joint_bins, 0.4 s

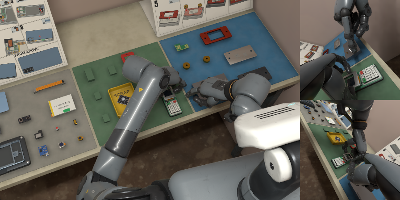R joints -2 28 -32 140 17 -83 12, 420 -92 74, 1 1 -100, 82 57 1, 0, tips 35 77 94, 30 110 121, 6 40 65, -13 38 59. L joints 22 17 -31 106 47 -80 -29, 514 4 27, 1 0 -100, -27 96 0, 20, tips 17 -21 108, 26 -70 110, 6 -45 64, -14 -43 57. Torso joints 690. Base. Camera -57 234 1087, 46 -14 -88, -24 -97 2

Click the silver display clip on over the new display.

128 128 128 128 128 128 128 0 128 128 128 128 128 128 128 128 128 128 128 128 127 127 126 124 127 132 126 12 128 128 128 128 128 128 128 128 128 128 128 128 128 128 128 128
